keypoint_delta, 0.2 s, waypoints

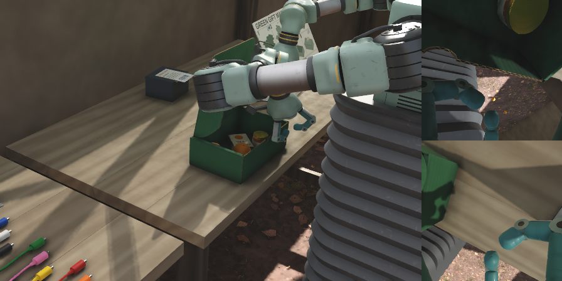R 237 651 1556, -15 97 -17, 61 23 76, 83, tips 0 -111 128, 16 10 108, -16 9 109. L 257 684 1306, 34 93 17, -37 -3 93, 83, tips 0 110 127, 16 -9 108, -16 -10 108. Base. Camera 1539, 2 48 88, 100 -5 0

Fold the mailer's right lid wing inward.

R517495462485505522518498505t500498499i500500500m500500500 L500504501504503488501496497t500499502i500500500m500500500 B500500500
